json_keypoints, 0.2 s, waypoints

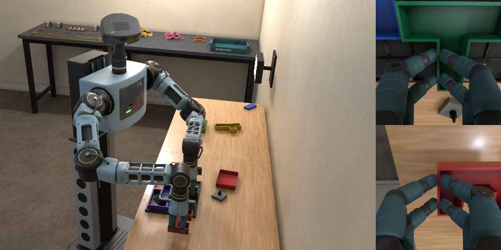R 520 -353 90, 0 0 -100, -29 96 1, 0, tips 19 -6 130, 19 6 130, -19 6 130, -19 -6 130. L 435 -73 36, 1 0 -100, -30 95 0, 0, tips 19 6 130, 19 -6 131, -19 -6 130, -19 6 130. Base. Camera 962 -1339 1034, -36 82 -45, 91 42 5
{"right": {"points": [520.6, -353.9, 210.1, 523.1, -363.0, 90.1, 517.2, -343.9, 90.2], "thumb": [18.7, -6.0, 129.6], "index": [18.6, 6.2, 130.1], "middle": [-18.6, 5.9, 130.2], "ring": [-18.6, -6.4, 129.9]}, "left": {"points": [434.4, -72.8, 156.3, 432.5, -63.4, 36.3, 438.4, -82.5, 36.3], "thumb": [18.8, 5.8, 130.4], "index": [18.6, -6.3, 130.9], "middle": [-18.6, -6.3, 130.5], "ring": [-18.6, 6.0, 130.5]}, "base": [0.0, 0.0, 0.000]}

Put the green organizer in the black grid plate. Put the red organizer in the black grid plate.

{"right": {"points": [520.5, -354.0, 210.3, 523.0, -363.0, 90.3, 517.1, -343.8, 90.4], "thumb": [18.7, 16.0, 116.6], "index": [18.6, -28.0, 102.8], "middle": [-18.6, -29.2, 102.6], "ring": [-18.6, 28.4, 102.8]}, "left": {"points": [433.4, -73.0, 150.6, 431.6, -63.6, 30.6, 437.5, -82.7, 30.7], "thumb": [18.8, -18.3, 115.4], "index": [18.6, 31.5, 99.0], "middle": [-18.6, 28.7, 102.2], "ring": [-18.6, -29.2, 102.2]}, "base": [-0.1, -0.1, 0.000]}
